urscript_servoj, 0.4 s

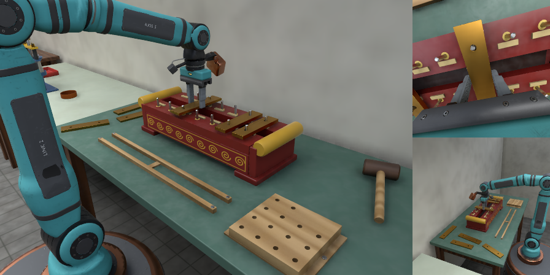R joints -5 -8 114 0 74 1, 566 42 899, 0 0 -100, -7 100 0, 46. Camera -94 -809 1280, 57 70 -43, 76 -65 -3
servoj([-0.0812, -0.1343, 1.9909, 0.0029, 1.2836, 0.0144])
rq_move(147)

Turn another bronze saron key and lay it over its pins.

servoj([-0.0809, -0.1324, 2.0007, 0.0029, 1.2722, 0.0140])
rq_move(171)
